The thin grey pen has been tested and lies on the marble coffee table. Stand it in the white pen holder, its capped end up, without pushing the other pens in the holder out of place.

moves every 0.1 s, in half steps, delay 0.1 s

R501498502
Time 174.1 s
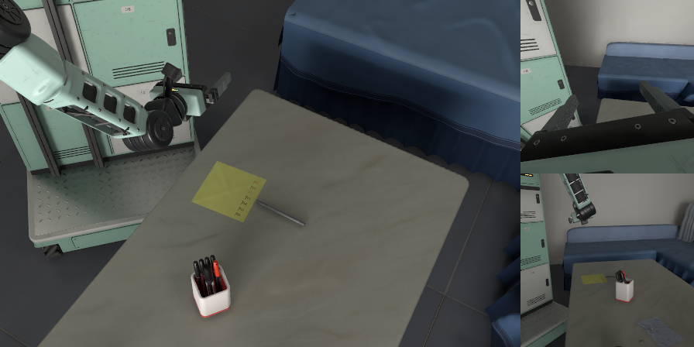C553 R478717481540521589590475465110e405636417

hold
hold
R499500503
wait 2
R512506498491500510460
R525516493481502519460
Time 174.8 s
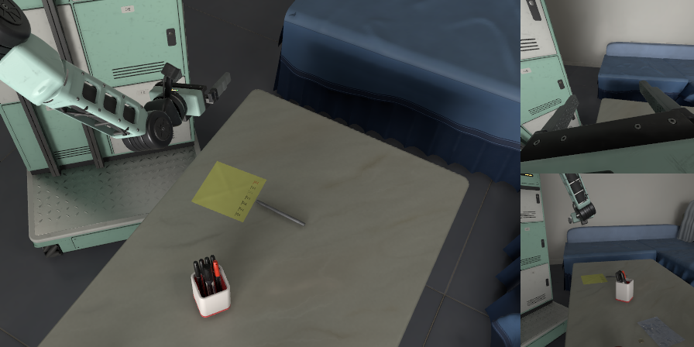C553 R477717481540521589590475465110e405636417

R547526490471506527479e495504498
R563536485464514529500e485524493
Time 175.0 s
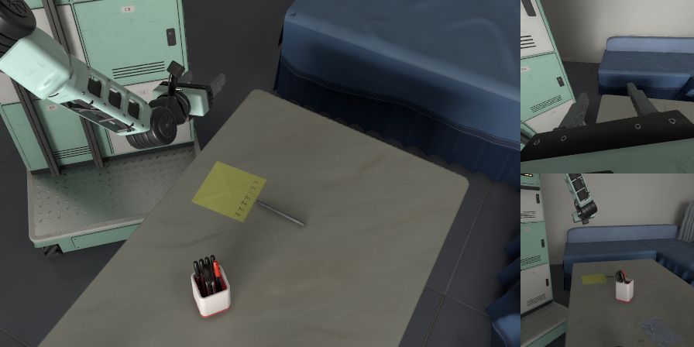C553 R480718480539528588592479466070e409632418

R588542474457528523500
R602544478456536519500
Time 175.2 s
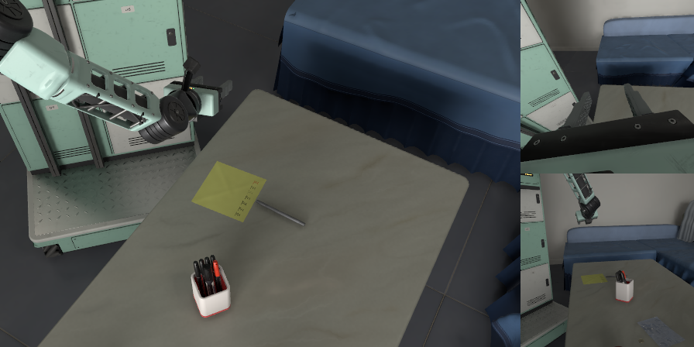C553 R486722479538543582592485465059e406635417

R607550474455544516500
R600550470456546513500
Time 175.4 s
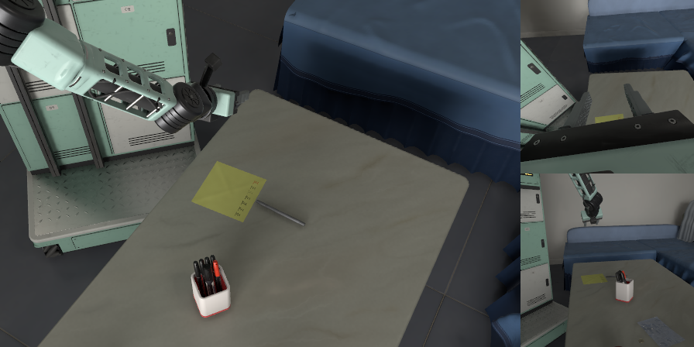C553 R496727476544557570589485457059e413632420

R586550468458548512500
R575550466458550512500
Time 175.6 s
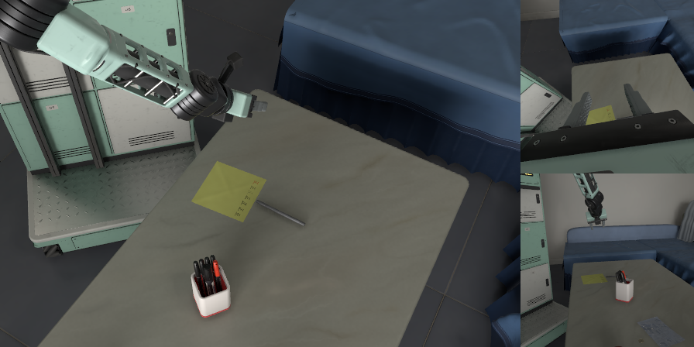C553 R506732473550568553582482446059e421629425

R556550466460552514500
R546550467465554514500
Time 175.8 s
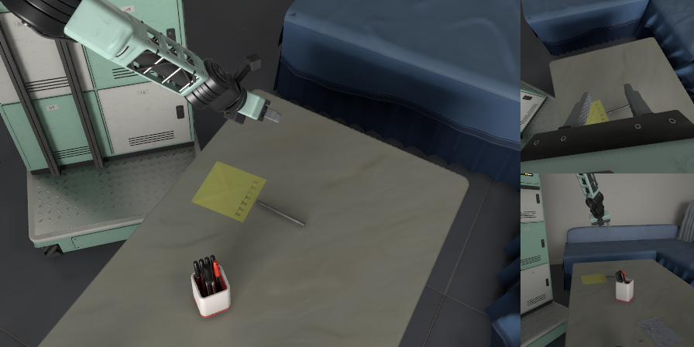C553 R514737470555577534573477435059e430628431

R532552470468556511500
R523552473472558505500
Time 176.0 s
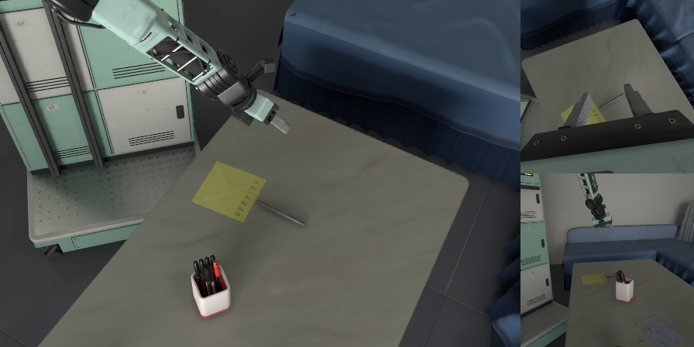C553 R519742466555582514561472426059e438627438

R509554476480560496500
R501554478487562487500
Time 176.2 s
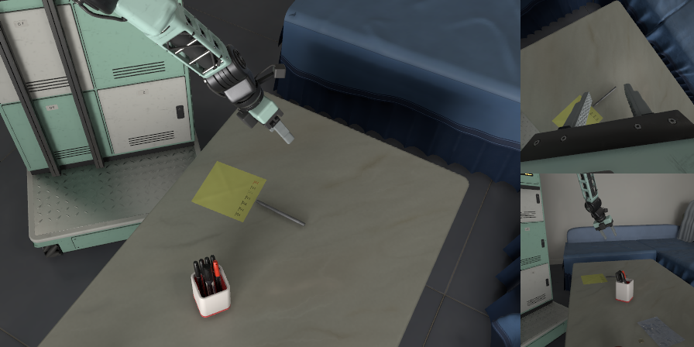C553 R522747463554584496546466418059e444630444

R492556484497560478500e492604496
R488554489503556472500e480606492
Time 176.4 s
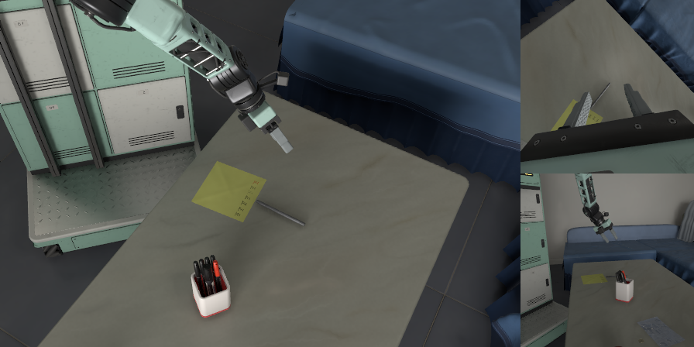C553 R523753461555581480527460412059e445638445

R478552493512552466500e465610484
R473546496517548463500e454608482
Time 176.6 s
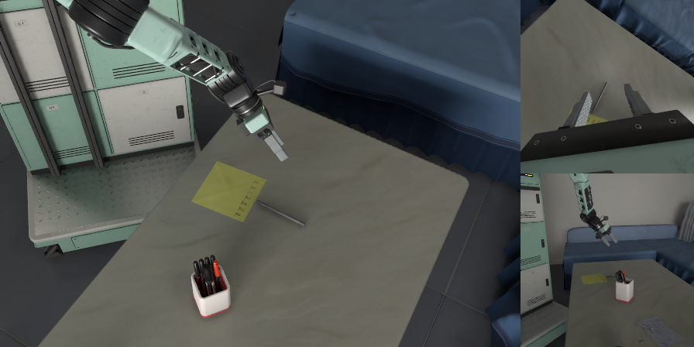C553 R522758460557576470505460409059e444649444

R466544501522546459500e445606483
R467536503524540460500e440598485
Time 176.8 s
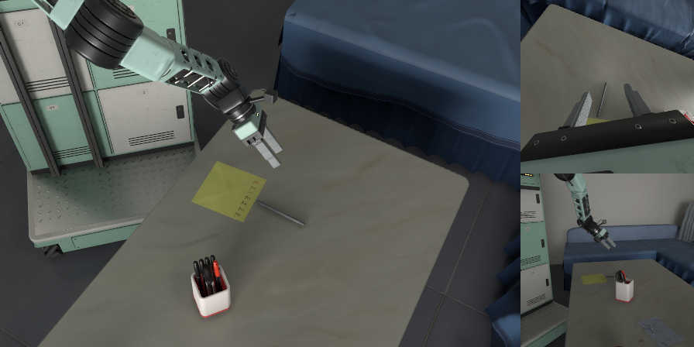C553 R519763459561570464484466407059e439659443

R467528503527534461500e438584485
R470520504524528466500
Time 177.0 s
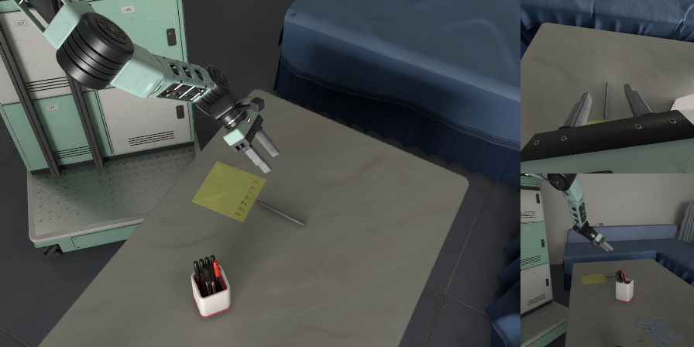C553 R516767459565565460467477409059e433669441

R477512506519522475500
R483506506515514482500e480524498
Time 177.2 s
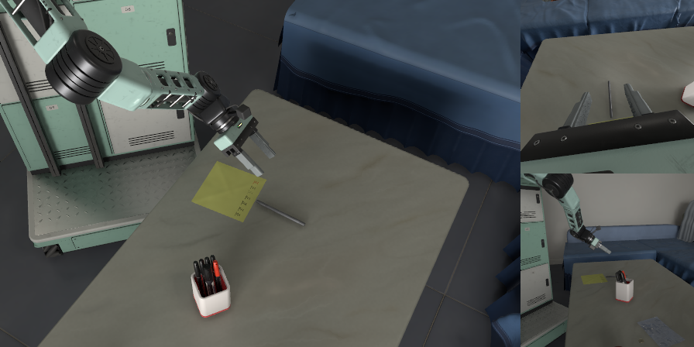C553 R513769459568560459455490411059e428676440

R492504503508508491500
hold
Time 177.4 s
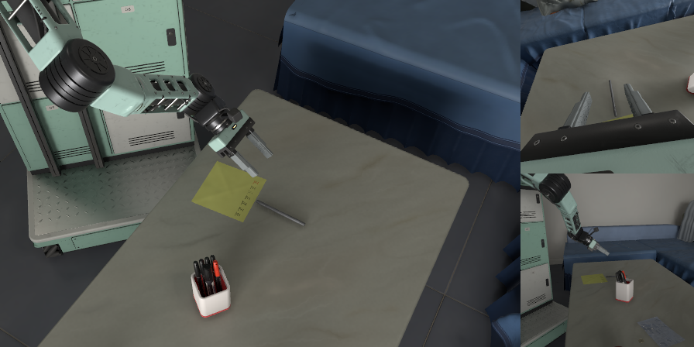C553 R511770460570558458449498414059e425680440

R501500502500500500500
R498498501
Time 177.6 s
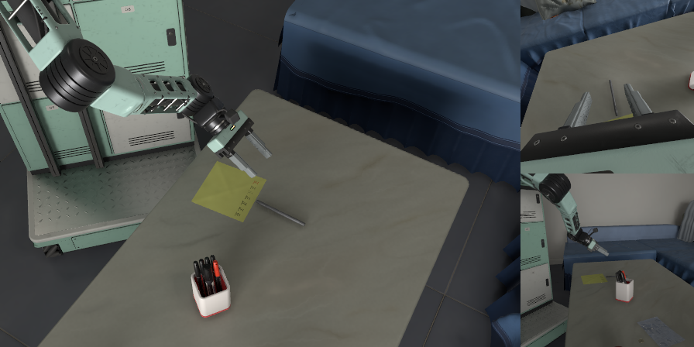C553 R511770460570557457448500415059e425680440

R498498501
R500502500
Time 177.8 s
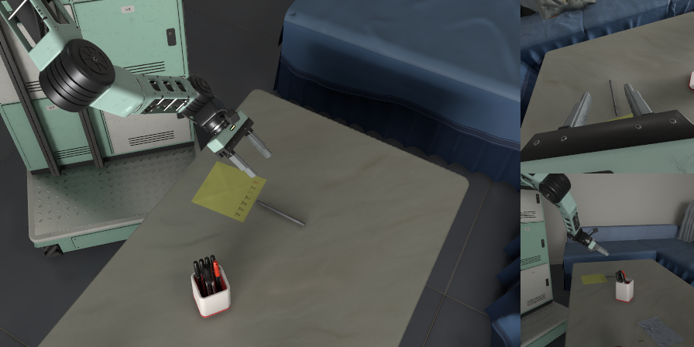C553 R511770460570557458448500414059e425680440

R501512502e500514500
R501530502e500530500
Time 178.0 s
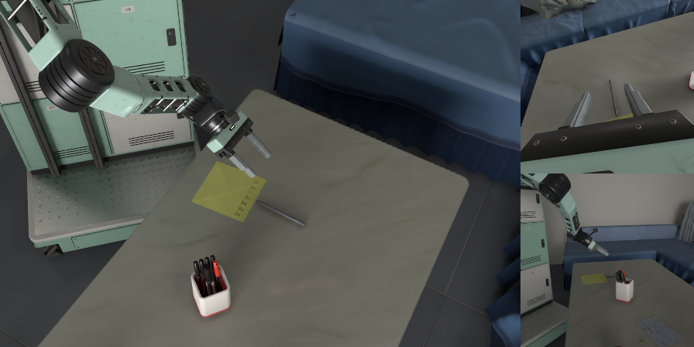C553 R511770460570557458449500414059e425680440

R499546503e501544502
R500552500e499550504
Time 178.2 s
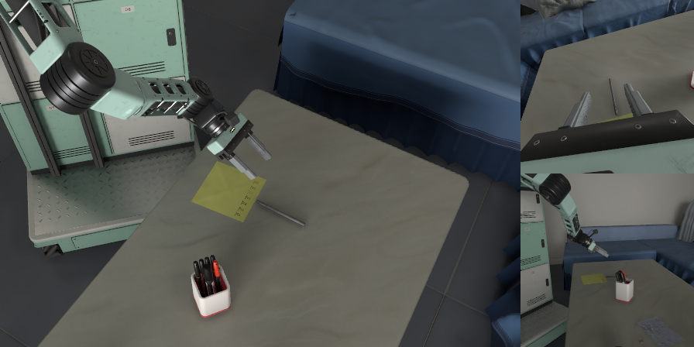C553 R511773460570557458449500414059e425683440

R500548500e499546503
R500540500e500542500
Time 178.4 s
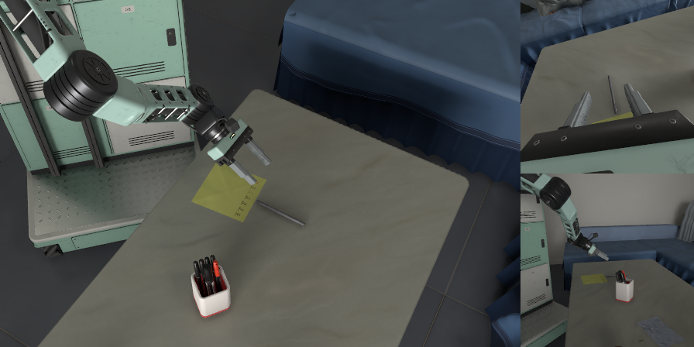C553 R511779460570557458449500414059e425688440

R499540503e500542500
R499540503e500542500
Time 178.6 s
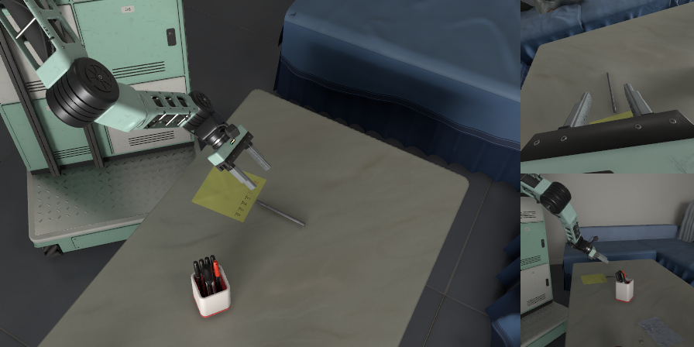C553 R511783460570557458449500414059e425692440

R501538502e500540500
R500536500e501538497
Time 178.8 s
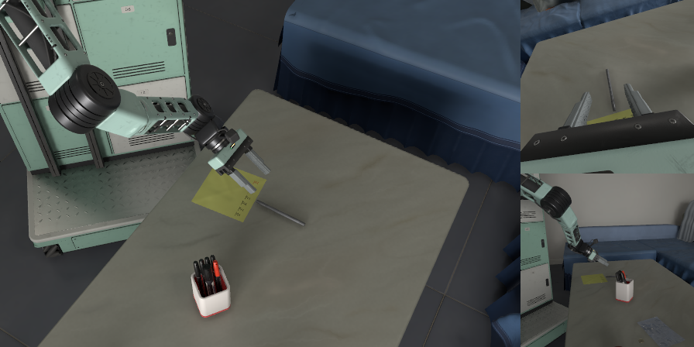C553 R511788460570557458449500414059e425697441

R500534500e501538496
R498526501e500532494
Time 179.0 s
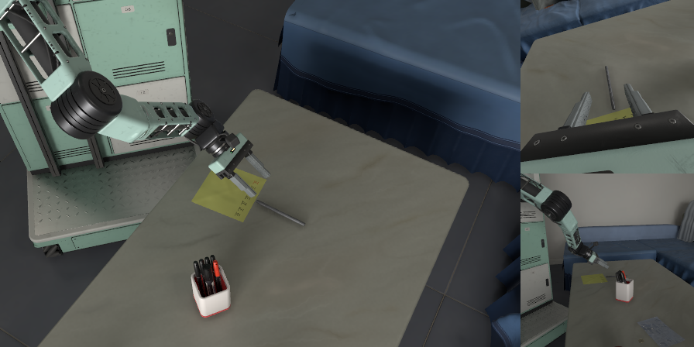C553 R511791460570557458449500414059e425700440

R501512502
hold
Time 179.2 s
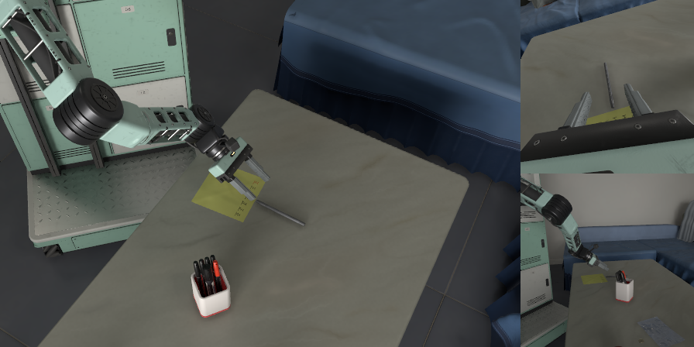C553 R511795460570557458449500414059e425704440

hold
R498500501
